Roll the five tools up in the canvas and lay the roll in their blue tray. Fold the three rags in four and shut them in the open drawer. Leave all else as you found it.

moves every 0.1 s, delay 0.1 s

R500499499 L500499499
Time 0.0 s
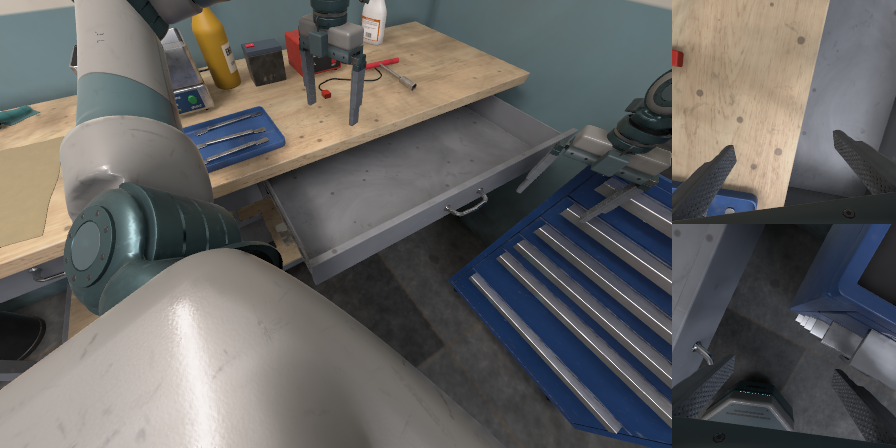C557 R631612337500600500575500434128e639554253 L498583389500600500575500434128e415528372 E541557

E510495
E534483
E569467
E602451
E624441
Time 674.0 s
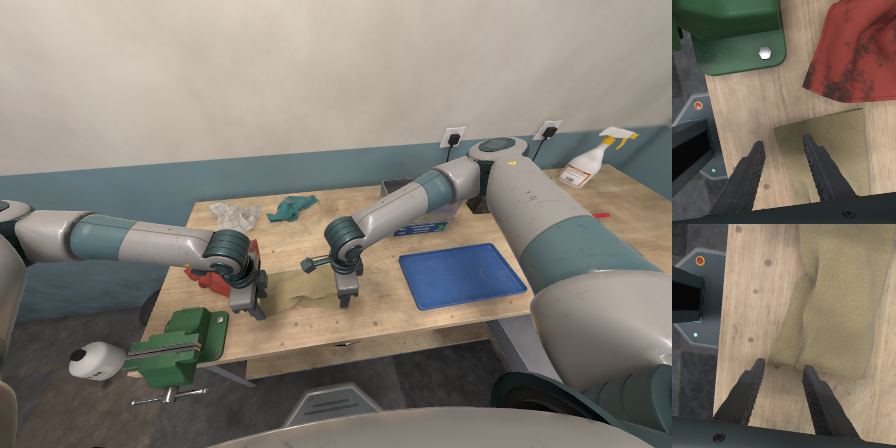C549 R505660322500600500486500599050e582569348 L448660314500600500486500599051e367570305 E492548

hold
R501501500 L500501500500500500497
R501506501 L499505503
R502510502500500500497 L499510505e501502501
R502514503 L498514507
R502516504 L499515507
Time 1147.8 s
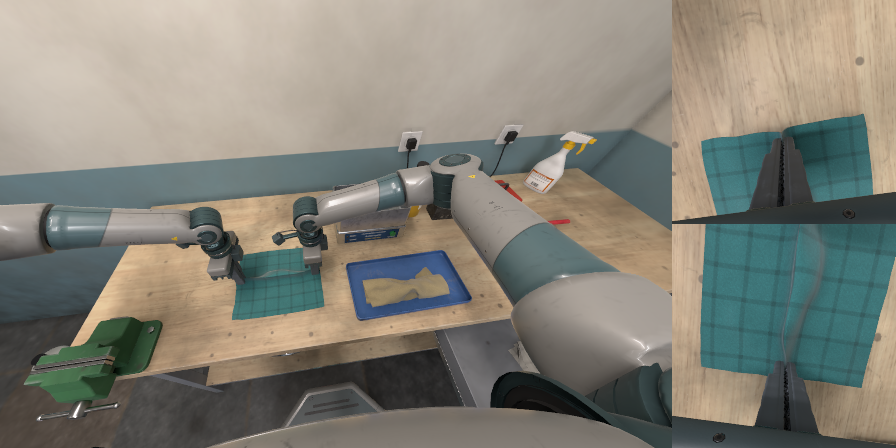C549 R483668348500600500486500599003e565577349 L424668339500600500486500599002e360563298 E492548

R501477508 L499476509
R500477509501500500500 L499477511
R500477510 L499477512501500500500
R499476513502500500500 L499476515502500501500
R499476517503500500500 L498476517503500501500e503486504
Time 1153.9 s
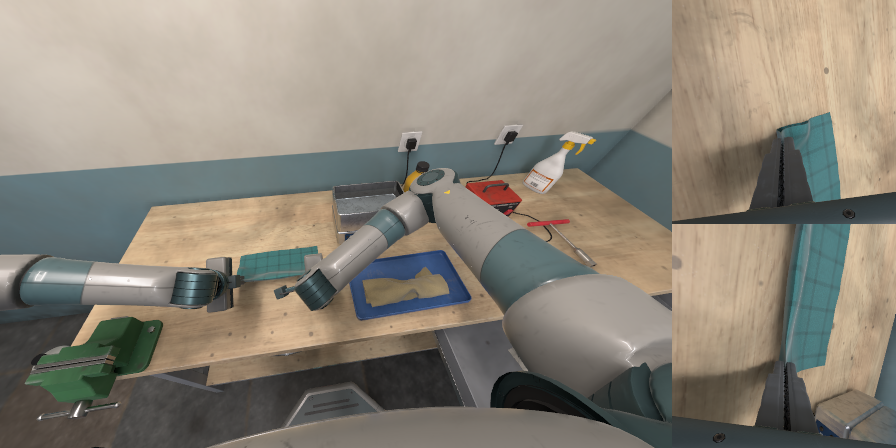C549 R484668346491579561489438578003e557587347 L424668338493586551488449585002e353576287 E492548

L502505493
hold
hold
hold
R501499500500500500510 L501499500500500500510
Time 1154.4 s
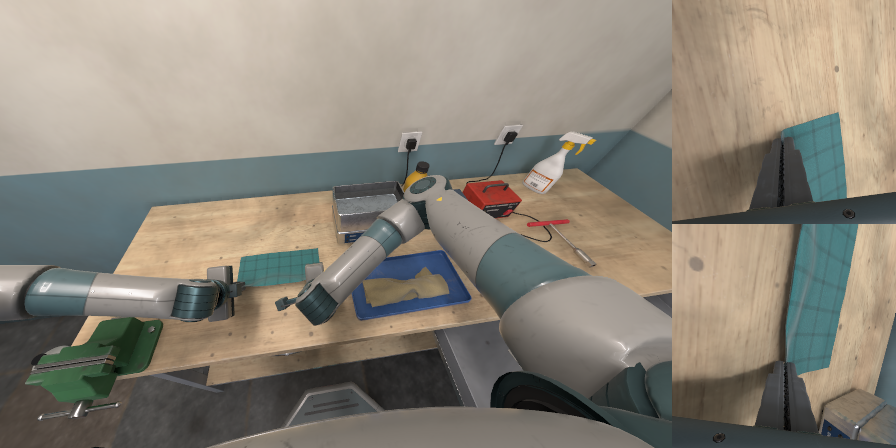C549 R484670343491576564489436576003e555590346 L425671335493585552488447584002e353579286 E492548

R501498501 L500498501
R501497502 L500498502
R500497503500500501507 L500497503500500501507
R500497503 L501497503
R500497503500500500503 L501496503501500501503
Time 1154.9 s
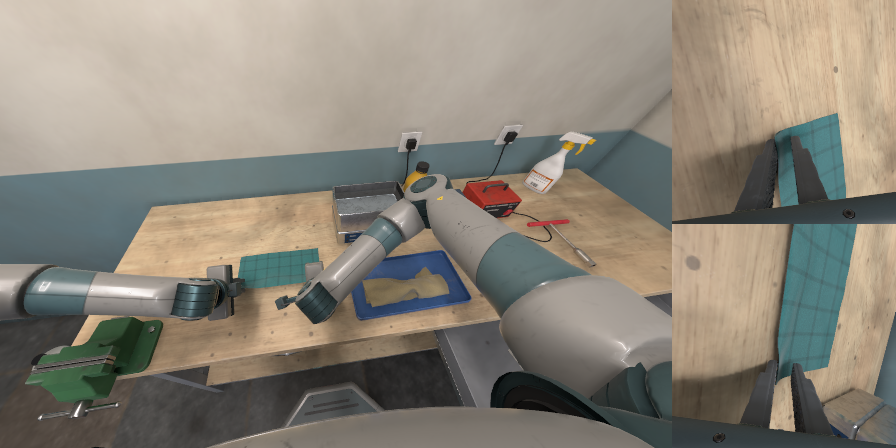C549 R484670344491577564489436576020e555589346 L424670336493585552488447584019e353579286 E492548

R501495501 L501496502
R501494499 L501495500
R502492495 L501492497500500500500
R502490492 L502489493
R503487489 L502486491
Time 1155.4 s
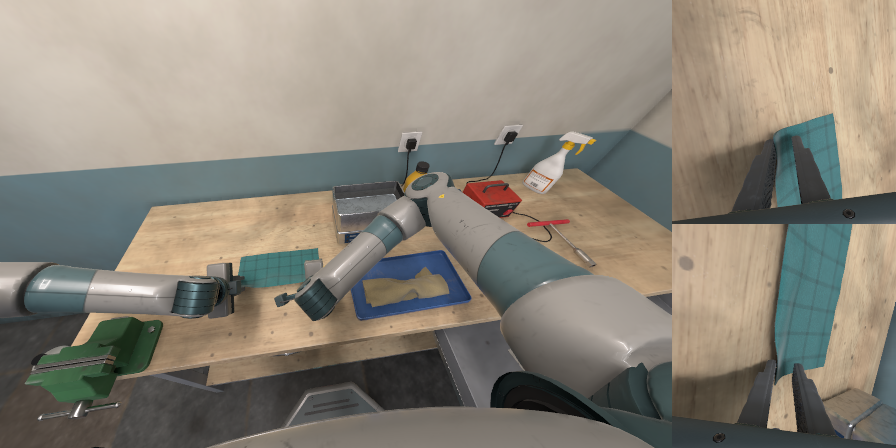C549 R484668345491577564489436576023e556588347 L424669337492585553488447584022e353578286 E492548

R503485487500500500503 L503484489500500500503
R503484486 L503482488e496490499
R502484487 L502482489
R502485490 L502483491
R501487493500500501505 L501484495499500500503
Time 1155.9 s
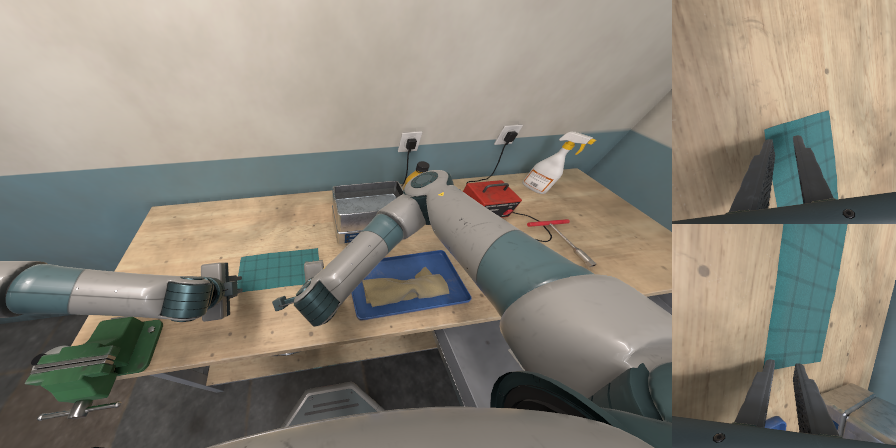C549 R485662340491577564489436576026e554587347 L425663333493585553488447584025e352575285 E492548

R500488497498502502500 L498484499
R498488500496505503503 L494484503497500500500
R496488502493508504500e506492503 L490484506495500500500
R495489503491510505503 L486484509493500499503
R493489504489513507500 L482484511492500499500
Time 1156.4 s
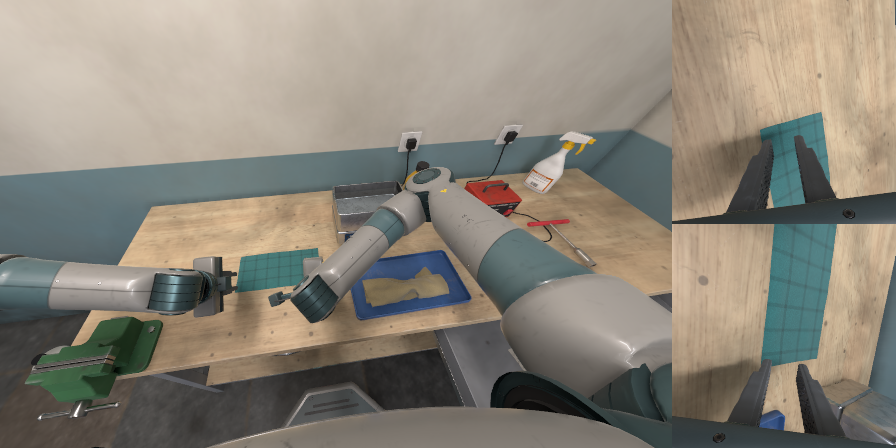C549 R484657339492579561494439579034e555585348 L423656333493586550488449585028e350570284 E492548

R492490504487514508504 L480484513492500499500
R490491504486516508500 L479484514491500499500
R490491505485517508503 L478485515491500499503e494474492
R489492505486517508500 L478487515491500499500
R489494506487517507503 L479489514492500499500
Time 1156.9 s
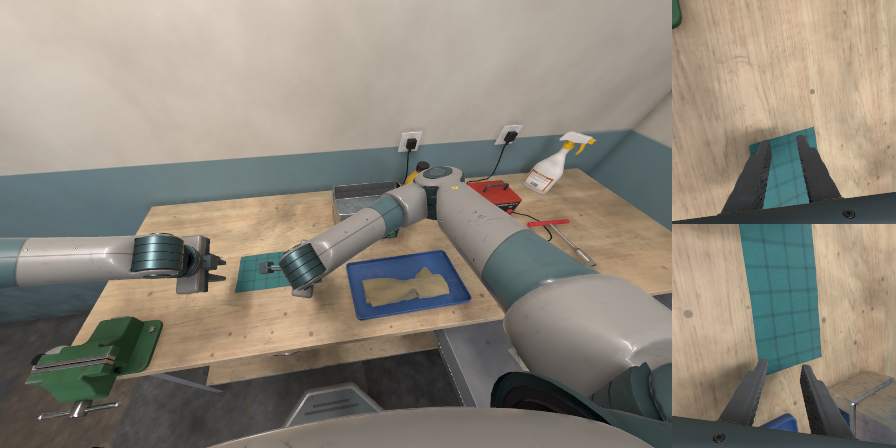C549 R480654341494588547517455587044e558585348 L415650338494592539487460591034e346559279 E492548

R489496505488517506500 L481490514493499499500
R488498504490516505503 L483492514494499499503
R488499504491516505500 L484493514495500499500
R488501504492517504500 L485494514495500499500
R487503505492519504500 L485495514496500499500
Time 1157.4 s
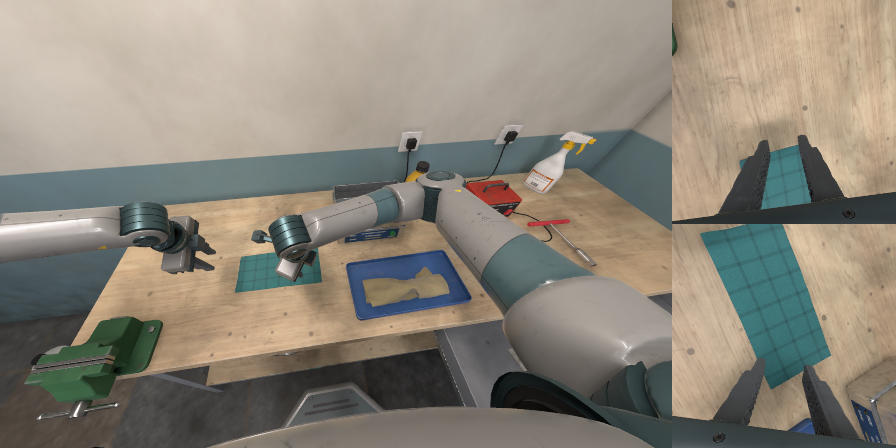C549 R475652343496595532542472587050e558587347 L406647344496595530486470594037e345553277 E492548

R486504504492520504505e487507497 L485495515496500500503
R485505505492521503500e485509496 L485496515496500500500
R484505505493521503503e483508496 L485495516496500500500
R484507505493522503500 L485496516496500500500
R483507505493523503503 L485496516497500500503
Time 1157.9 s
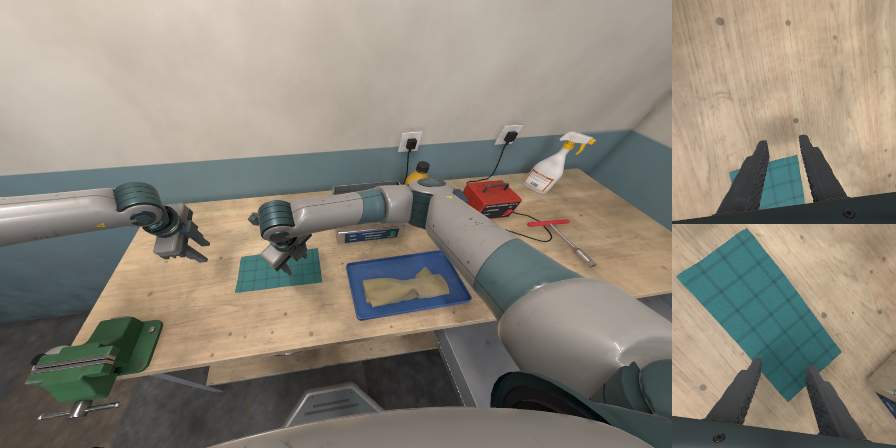C549 R469654346499598521566484573058e553591345 L400645351497597524486476596040e346551278 E492548

R484508505493524503500 L486496516497500500500
R483508505493523503503 L486496516497500500500
R484508504494523502500 L487496516497500500500e507496512
R485508504494522502503 L487497515497500500503
R486507504495521502500 L489497514
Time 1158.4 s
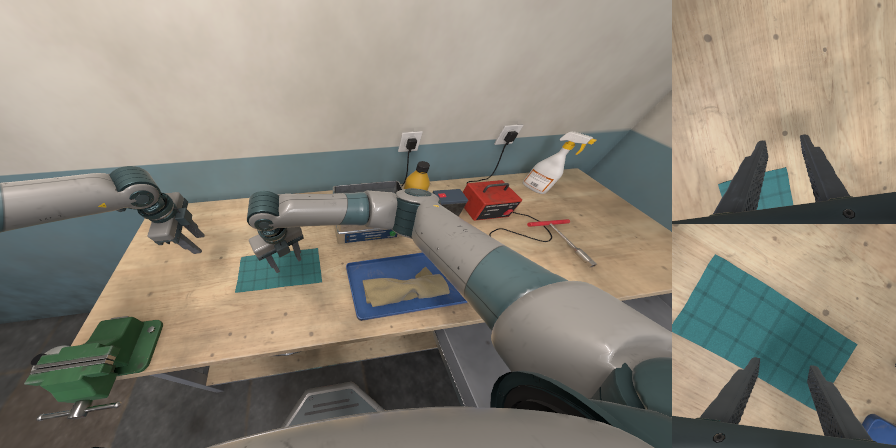C549 R461658348501599511587494549064e546596343 L393644358497598518486481597043e347550281 E492548

R487507504495519502503 L490497512498500500500
R488506504496517502500 L491497511498500500500
R490505503496515502500 L491497509498500500504
R491505502497513502500 L493498508
R493503502497511501500 L495498506499500500500
